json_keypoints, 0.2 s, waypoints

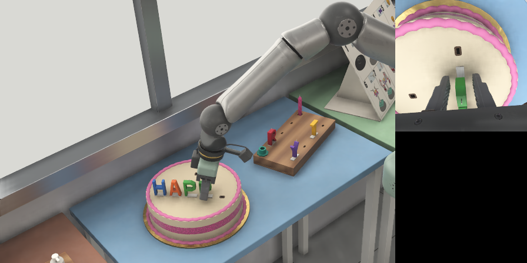R 383 579 879, 15 14 -98, -69 73 0, 34. Camera -624 1233 1882, 69 -45 -56, -60 -80 -10
{"arm": {"points": [364.5, 561.4, 996.0, 401.3, 559.0, 878.7, 364.1, 598.3, 878.7]}}

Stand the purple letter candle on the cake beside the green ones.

{"arm": {"points": [364.8, 561.0, 1011.0, 401.6, 558.4, 893.7, 364.6, 597.8, 893.7]}}
